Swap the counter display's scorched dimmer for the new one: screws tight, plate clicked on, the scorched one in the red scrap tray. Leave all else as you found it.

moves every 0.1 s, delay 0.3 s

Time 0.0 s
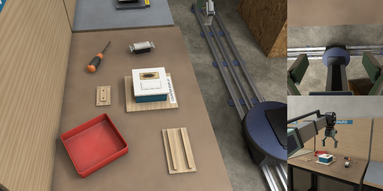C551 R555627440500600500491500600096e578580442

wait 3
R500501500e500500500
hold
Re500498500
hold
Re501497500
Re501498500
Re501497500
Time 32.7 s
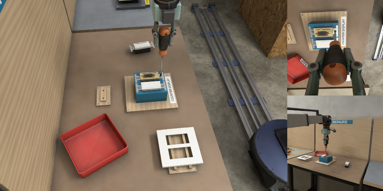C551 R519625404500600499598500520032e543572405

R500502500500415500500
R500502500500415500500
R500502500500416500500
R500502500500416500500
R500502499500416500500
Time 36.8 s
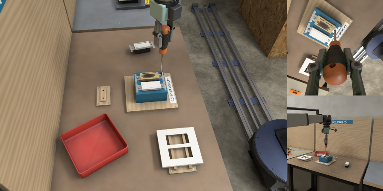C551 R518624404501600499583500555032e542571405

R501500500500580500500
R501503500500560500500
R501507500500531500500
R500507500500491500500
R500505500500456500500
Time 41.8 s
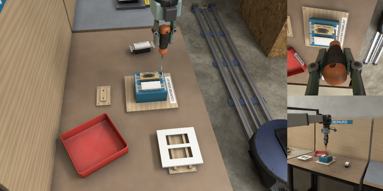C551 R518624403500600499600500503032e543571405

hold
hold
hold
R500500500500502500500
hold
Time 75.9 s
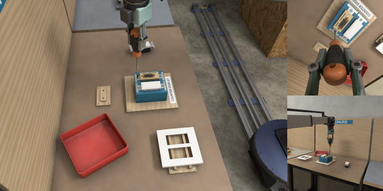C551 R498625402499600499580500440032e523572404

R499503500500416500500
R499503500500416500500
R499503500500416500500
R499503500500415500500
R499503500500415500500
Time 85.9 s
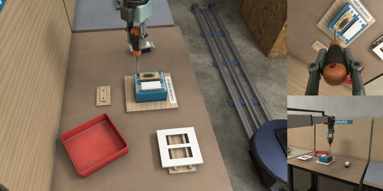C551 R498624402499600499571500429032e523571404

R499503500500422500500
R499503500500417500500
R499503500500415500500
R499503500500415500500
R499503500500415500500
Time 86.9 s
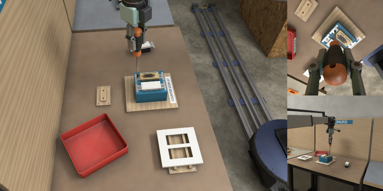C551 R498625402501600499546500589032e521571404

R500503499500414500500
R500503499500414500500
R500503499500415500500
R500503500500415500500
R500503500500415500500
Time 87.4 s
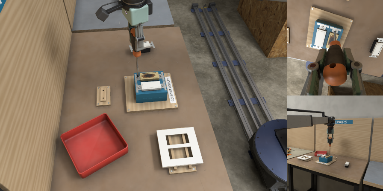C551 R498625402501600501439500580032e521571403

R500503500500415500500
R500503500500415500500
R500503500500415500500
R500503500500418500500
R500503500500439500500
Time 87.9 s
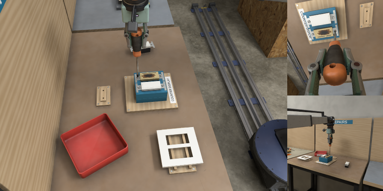C551 R498625402500600502400500491032e522571402

hold
R500503500500484500500
hold
hold
hold
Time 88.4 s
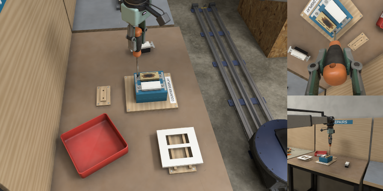C551 R498625402499600501441500419032e523571402

R499499500
R499495500500503500500
R499494500500523500500
R500495499500546500500
R500497499500564500500
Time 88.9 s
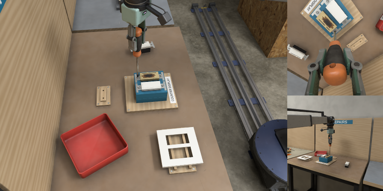C551 R498625402499600501442500418032e523571403

R500499499500573500500
R500500500500577500500
R500500500500579500500
R500500500500579500500
R499500501500579500500
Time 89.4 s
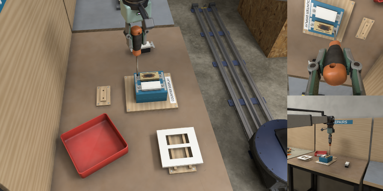C551 R498623401500600502402500481032e523570402

R500499501500579500500
R500500501500579500500
R500500500500579500500
R500500500500579500500
R500500500500579500500
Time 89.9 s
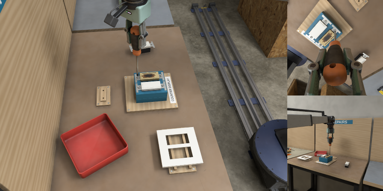C551 R498623402501600501435500576032e522570403

R500499501500579500500
R500499501499579500500
R500500500499575500500
R500504500500555500500
R500507500500529500500
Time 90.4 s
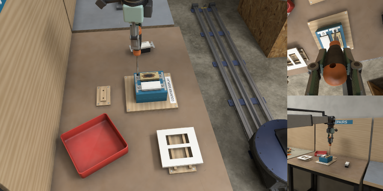C551 R498623402502600500524500597032e521570403

R500507500500491500500
R500505500500459500500
R499504500500437500500
R499502499500426500500
R499503499500422500500
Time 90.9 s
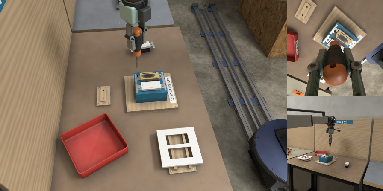C551 R498624402501600499566500575032e522571404

R500503499500421500500
R500503499500420500500
R500503499500420500500
R500503500500420500500
R500503500500420500500
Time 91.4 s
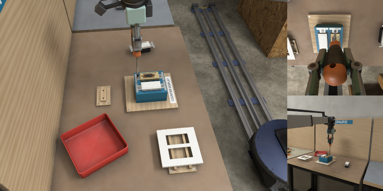C551 R498625402502600501466500594032e521571403

R500503500500420500500
R500503499500420500500
R500503499500420500500
R500503500500420500500
R500503500500420500500
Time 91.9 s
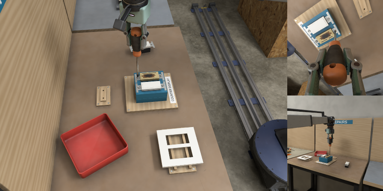C551 R498625402500600502401500517032e522571402

R500503500500424500500
R500503500500444500500
R500503500500466500500
hold
hold
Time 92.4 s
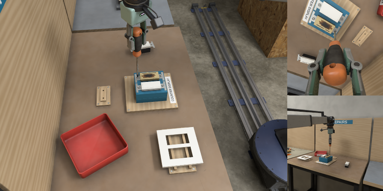C551 R498624401499600501432500426032e523571402

hold
hold
R500500500
R500496500499500500500
R501490501498500501500
R504484503494501502500
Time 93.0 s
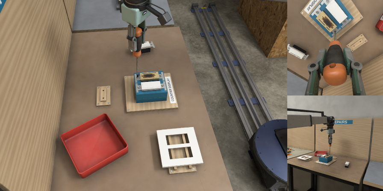C551 R498624402498600501443500418032e523571402

R512483509483504508500
R520488517471507513500
R527494523461511517500
R530499526457514518500
R531505526456517517500
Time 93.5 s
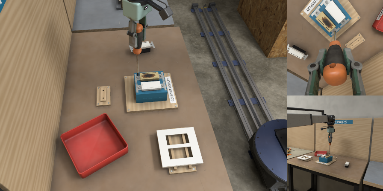C551 R499621402496600496442494419032e526568406

R531509527456520516500
R531514527455522514500
R531518528455525512500
R531522529455527509500
R531525530456529506500
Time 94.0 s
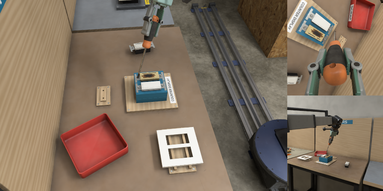C551 R511622412467577445436439453032e557583442

R531528531456530504500
R531531531457531502500
R531535531457533499500
R532538532457533496500
R532544532458534494500
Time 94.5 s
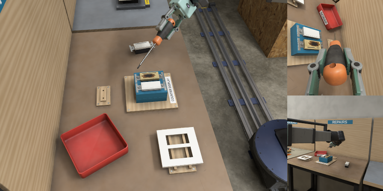C551 R523631423436532430440423520032e586614456

R532549533459534491500
R532556533460534489500
R531560532460533487500
R529561529465530487500
R524559524470525487500
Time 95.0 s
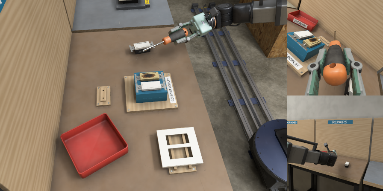C551 R535647435410503457460455580032e611639451

R517548516480516491500
R509535509489509494500
R504525504
R501519501
R500514500
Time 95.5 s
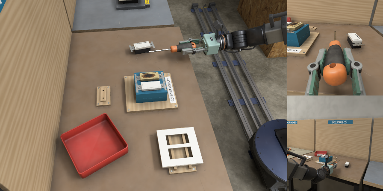C551 R545669445401505488488498599032e622654444

R500510500
hold
hold
hold
hold
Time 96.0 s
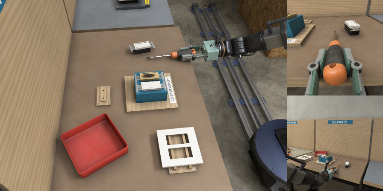C551 R546676445401507490490500600032e622658444

R500500500500500501517
hold
hold
R500500500500500500500
hold
hold
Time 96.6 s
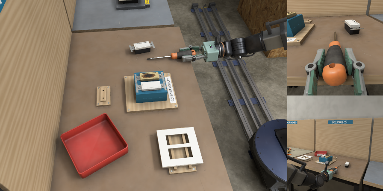C551 R546676446401506490490500600049e622659444

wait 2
R500495500
R500488500
R499474499500499500500
R498459497499498501471
R495441491498492503500
R491426484498486505500
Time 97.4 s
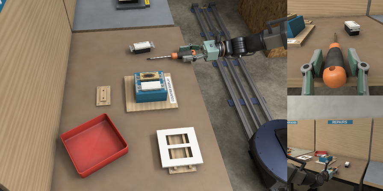C551 R545673445401507490490500600049e622656444

R487419477498479504500
R484419472498474501500
R482429468498471495500
R481440466500470489500
R481455466502472482500
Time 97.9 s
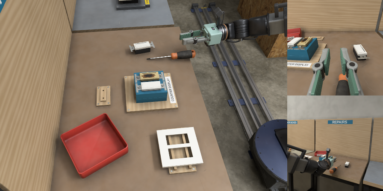C551 R542646439404502472472501596020e618636448

R482468467505474475500
R482479468507479468500
R482488469510484463500
R482495470514491460500
R482502471517496457500
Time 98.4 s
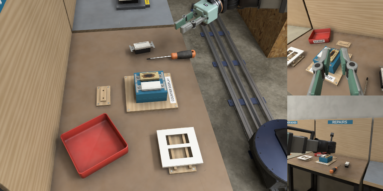C551 R534628426424524440440511579020e601611452

R482510473520503456500
R482519474522509456500
R483529475525514457500
R484538476528518459500
R485549477530521462500
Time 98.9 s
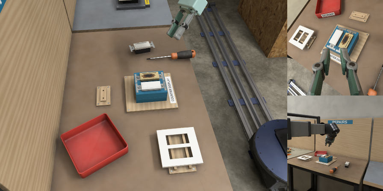C551 R527629414455571446447527580020e577590440

R486555479532522466500
R488552483529520474500
R491543488524516481500
R495527493515510489500
hold
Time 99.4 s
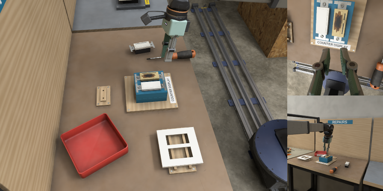C551 R522645406488598482478515596020e556590419

R499505499503502498500
R500502500
hold
hold
R500503500
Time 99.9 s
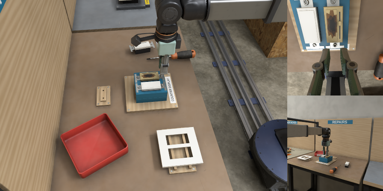C551 R520654404500600500490500600020e545597405

R500507500
R500513499
R500516499
R500516499
R499512500
hold
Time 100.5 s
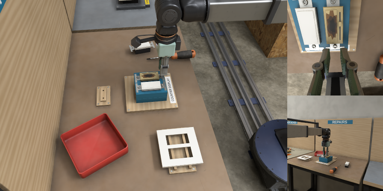C551 R520657404500600500490500600020e545600405

R500504500
hold
hold
R500500500
hold
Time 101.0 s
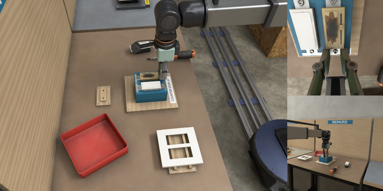C551 R520661404500600500490500600020e545603405

R500500500500500500480
hold
hold
R500500500
hold
hold
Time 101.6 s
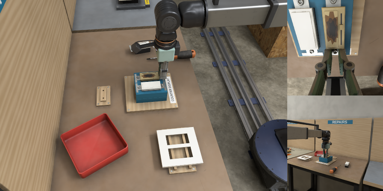C551 R520661404500600500490500600008e545603405

R500498500
R500497500
R500493500
R500490500
R497482500
R491476499
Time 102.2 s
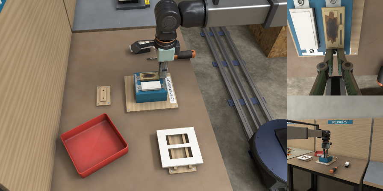C551 R520660404500600500490500600008e545602405

R475475497
R459480494
R446490493
R439499492
R438506492
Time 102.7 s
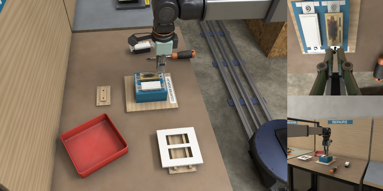C551 R514652403500600500490500600008e539595404

R437512492
R437518492
R437524492
R439530492
R443534492
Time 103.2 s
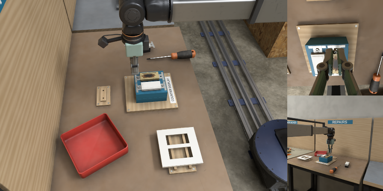C551 R490654400500600500490500600008e515597402

R454531494
R466526496
R481517498
R491508499
hold
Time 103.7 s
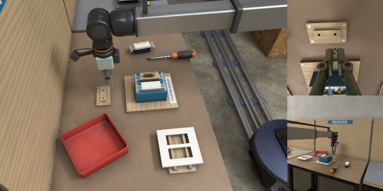C551 R470666398500600500490500600008e495607399

hold
hold
R500502500
R500504500
R499506500
R499507501
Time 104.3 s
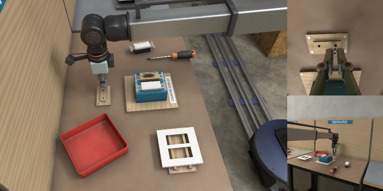C551 R468668397500600500490500600008e492609399

R499507501
R500507501
R500506500
R500505500
R500504500
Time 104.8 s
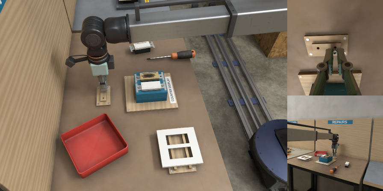C551 R467670398500600500490500600008e492612399

R500504500
hold
R500502500
hold
hold
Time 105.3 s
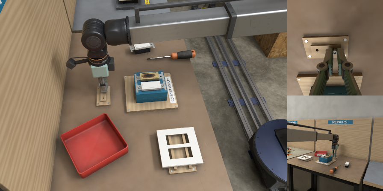C551 R467672398500600500490500600008e492613399

R500500500500500500512
hold
hold
hold
hold
hold
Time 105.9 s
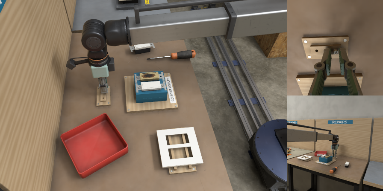C551 R467672398500600500490500600020e492613399

R500494500
R502486500
R510477501
R521470503
R538469505
R553470508
R563474509
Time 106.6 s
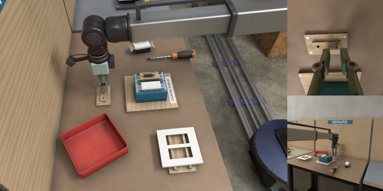C551 R469668398500600500490500600020e493610399

R563477509
R551482507
R537487505
R522493503
hold
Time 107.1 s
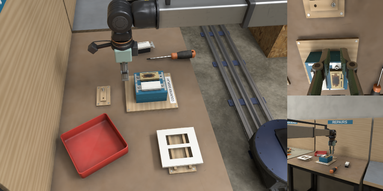C551 R491656401500600500490500600020e516599402

hold
hold
hold
R500503500
R500507500
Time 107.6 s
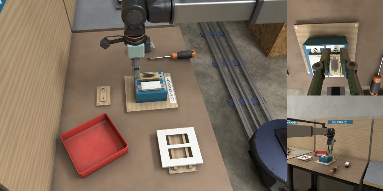C551 R496655401500600500490500600020e521598403

R500512500
R500516500
R500515500
R499512500
hold
hold
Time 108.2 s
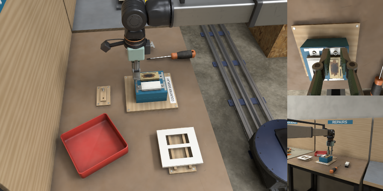C551 R497659401500600500490500600020e521601403

hold
hold
R500501500500500500480
hold
hold
hold
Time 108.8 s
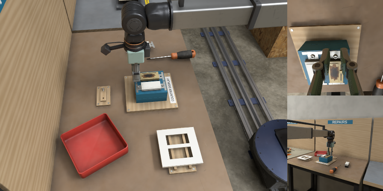C551 R496661401500600500490500600020e521603403

hold
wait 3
R500498500
R500496500
R500493500
R500489500
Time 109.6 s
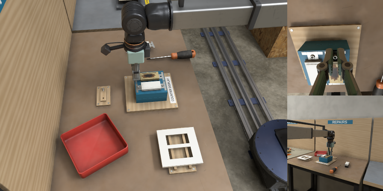C551 R496661401500600500490500600008e521603403

R497483498
R491480496
R476487489
R461500483
R449513478
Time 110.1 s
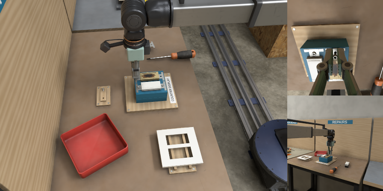C551 R496657401500600500490500600008e521600403

R444522476
R444527476
R447529477
R457527481
R469522486
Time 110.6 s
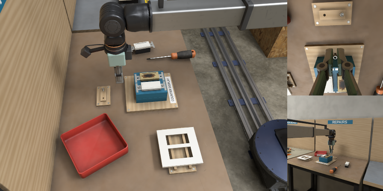C551 R478660394500600500490500600007e502602396

R482514492
hold
hold
hold
hold
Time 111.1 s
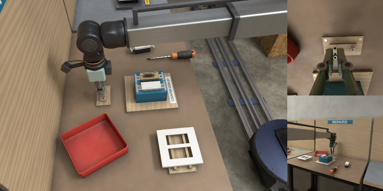C551 R466667388500600500490500600007e491609391

R500501500
R499504500
R499506500
R499507500
R499507500
R500506500
R500506500
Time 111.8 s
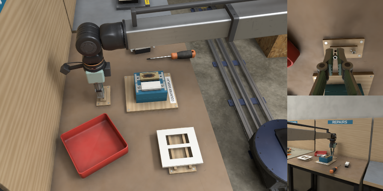C551 R465669388500600500490500600007e490611391

R500505500
R500504500
R500504500
hold
hold
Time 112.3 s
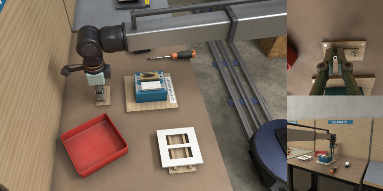C551 R465671388500600500490500600007e490613391

hold
hold
R500500500500500500512
hold
hold
hold
